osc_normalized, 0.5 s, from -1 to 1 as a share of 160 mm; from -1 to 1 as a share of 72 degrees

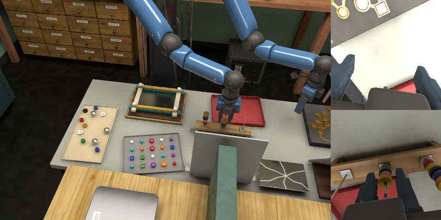R 562 156 125, -1 0 -100, -33 -95 0, 31. L 547 530 137, 0 0 -100, 57 -82 0, 94. Base. Camera 1338 -245 1078, -67 12 -73, 17 99 0

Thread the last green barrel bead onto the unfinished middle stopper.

[0.178, -0.619, 0.189, 0.000, 0.000, 0.000, 0.34, 0.000, 0.000, 0.000, 0.000, 0.000, 0.000, -1.00, 0.000, 0.000, 0.000]
